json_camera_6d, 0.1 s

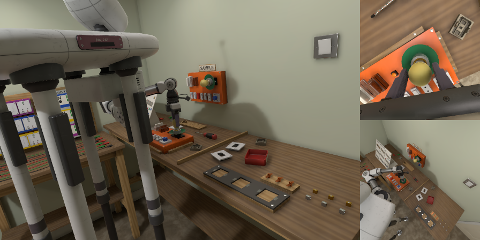R -21 18 1248, 13 96 26, 29 22 -93, 52. Base. Camera 465, -13 -96 -26
{"arm": {"position": [-0.021, 0.018, 1.248], "rotation": [0.947, -0.197, 0.252, 0.293, 0.217, -0.931], "gripper": 0.052}, "base": [0.000, 0.000, 0.000]}

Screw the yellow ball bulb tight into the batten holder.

{"arm": {"position": [-0.021, 0.018, 1.248], "rotation": [0.906, -0.221, 0.360, 0.402, 0.193, -0.895], "gripper": 0.058}, "base": [0.000, 0.000, 0.000]}
